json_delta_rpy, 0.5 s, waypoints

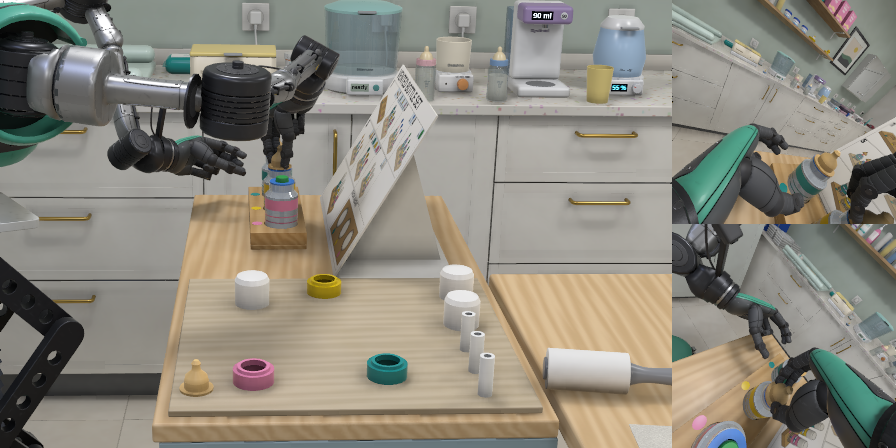R 520 -117 125, 1 0 -100, 17 99 0, 23, tips 15 27 124, 24 64 125, 6 65 125, -10 43 56, -22 42 51. L 504 -5 89, 80 -48 -36, -51 -86 -1, 66, tips 15 -6 124, 24 -87 126, 6 -87 125, -10 -40 66, -22 -39 60. Base. Camera -542 -1703 642, 57 76 -32, 80 -59 2

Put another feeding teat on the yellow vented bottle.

{"right": {"position": {"x": 0.0, "y": -0.1, "z": 0.1}, "rotation": {"roll": -0.5, "pitch": 0.0, "yaw": 0.4}, "grip": 0.30, "thumb": {"thumb_x": 0.5, "thumb_y": -3.7, "thumb_z": 0.3}, "index": {"index_x": 0.1, "index_y": 3.7, "index_z": 0.2}, "middle": {"middle_x": 0.0, "middle_y": 3.4, "middle_z": 0.1}, "ring": {"ring_x": -0.1, "ring_y": 0.2, "ring_z": -0.4}, "little": {"little_x": 0.4, "little_y": 0.0, "little_z": 0.1}}, "left": {"position": {"x": -0.2, "y": 0.3, "z": 0.2}, "rotation": {"roll": -0.5, "pitch": 0.4, "yaw": -0.1}, "thumb": {"thumb_x": 0.1, "thumb_y": 0.3, "thumb_z": 0.0}, "index": {"index_x": 0.0, "index_y": -0.2, "index_z": 0.0}, "middle": {"middle_x": 0.0, "middle_y": -0.2, "middle_z": 0.0}, "ring": {"ring_x": 0.0, "ring_y": -0.1, "ring_z": -0.5}, "little": {"little_x": 0.3, "little_y": 0.0, "little_z": -0.4}}, "base": {"forward": -0.1, "left": 0.1, "turn_left": 0.0}}
